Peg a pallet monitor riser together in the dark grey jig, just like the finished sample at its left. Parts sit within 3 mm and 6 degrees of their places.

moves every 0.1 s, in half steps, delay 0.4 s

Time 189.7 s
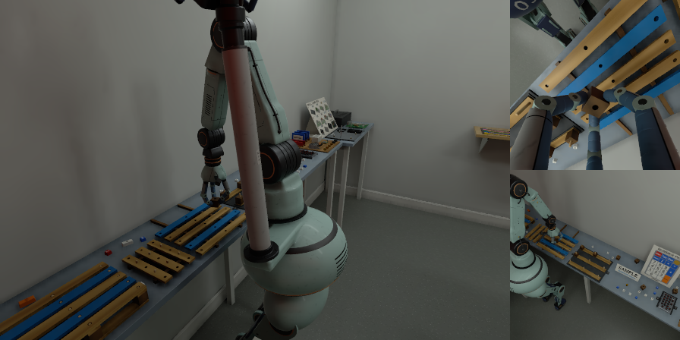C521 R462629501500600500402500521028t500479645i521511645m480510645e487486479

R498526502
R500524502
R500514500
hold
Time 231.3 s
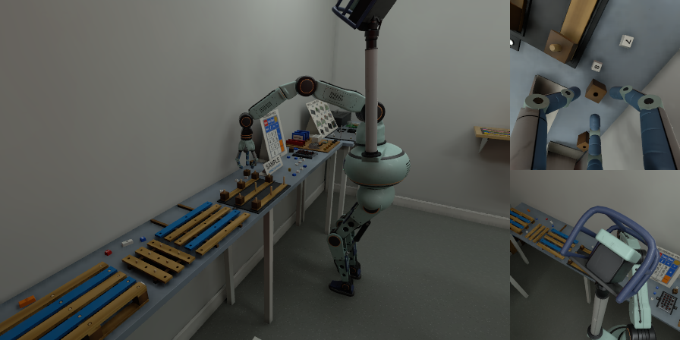C521 R488643632501600500415500552050t500467647i528517647m471516647e563538639

R500520500
hold
hold
Rt500506500i494497500m506497500
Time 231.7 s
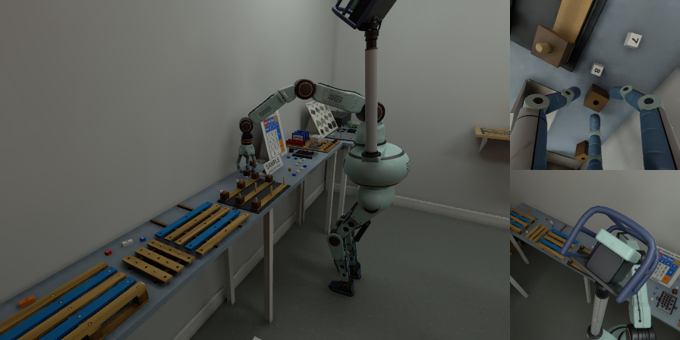C521 R488650632501600500414500552050t500467647i528517647m471516647e562542639

Rt500512500i489493500m511494500
Rt500512500m511494500
Rt500503499i496497498m504498498
Rt500504498i492496496m508496496
Rt500508496i486493493m514493493
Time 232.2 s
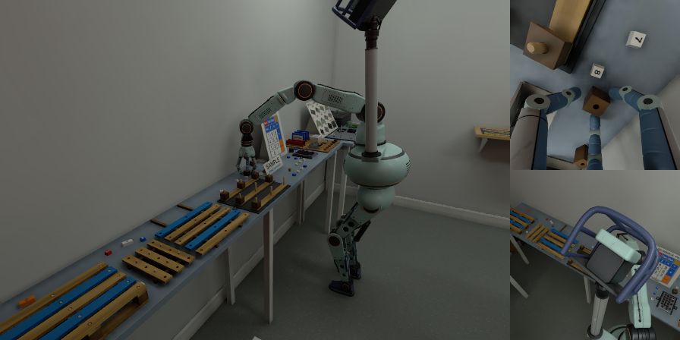C521 R488652632500600500414500552045t500470647i526515647m474515647e562543639

Rt500511495i483492492m516491492
Rt500509496
hold
Rt500505498m517496493
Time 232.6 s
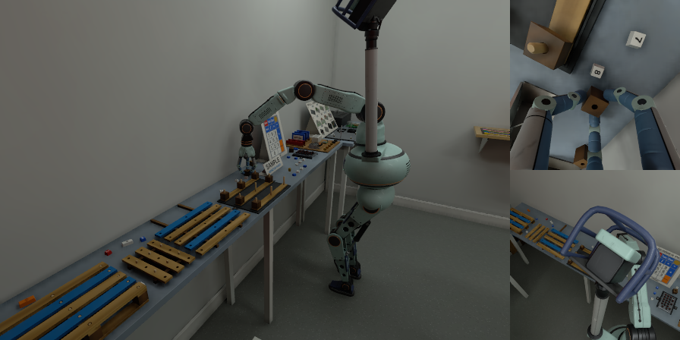C521 R488652632500600500414500552031t500477646i521511646m479512646e562543639

Rt500503499i483496493
R500496498t500502499m518498493
R502482496m517498493
R504464490500498502500i483497492
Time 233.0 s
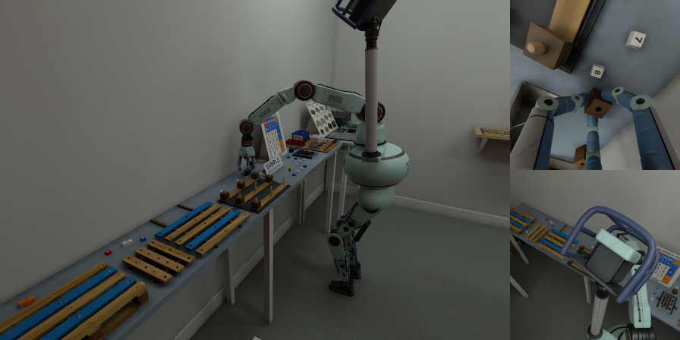C521 R488652632500600500414500552024t500484643i520508645m479507645e562543639

R507446472i482497492m518498493
R511436454502500504500t500501500i482498492
R513440434m518498493
R518452420502500504500m518498493
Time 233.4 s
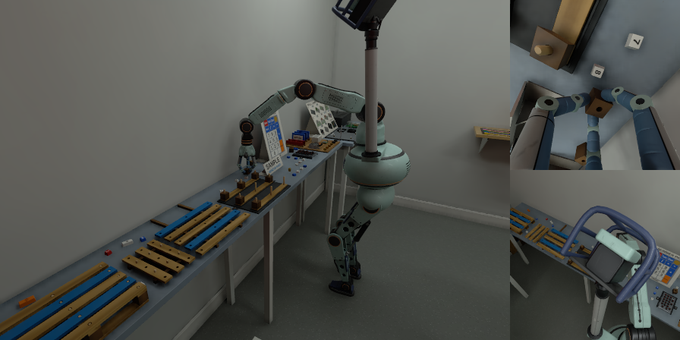C521 R488649631500600500414500552023t500484643i520508645m480508645e562542639

R520468412502500504500i483498493m518499493
R520480406
R520492402500500502500t500500499i483499493
R520498402502500504500t500499500
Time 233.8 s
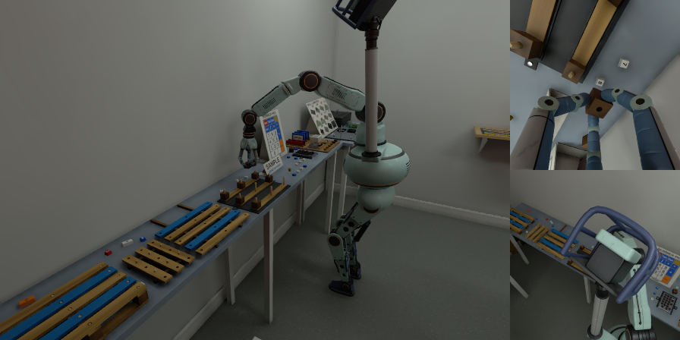C521 R491636620497600501414497551023t500484643i519508645m480508645e566532634

R522500402502500504500i482499493
R522500404500500504500t500503498i485495493m515494493
R520500412500500504500
R518500424t500503499
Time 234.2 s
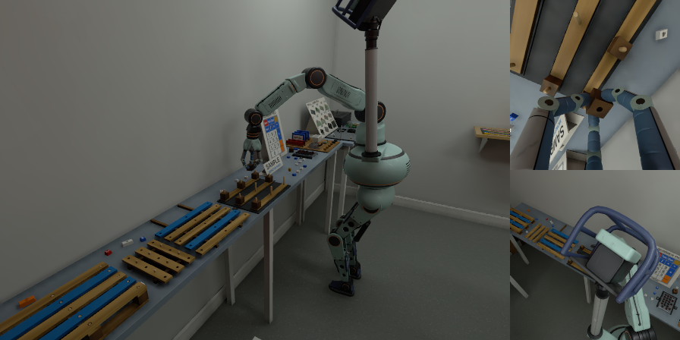C521 R494633602495600502414494551023t500484643i520508645m480509645e570527624

R511500444500500502500
R507500462
R504500482m515496494
Rm515497494
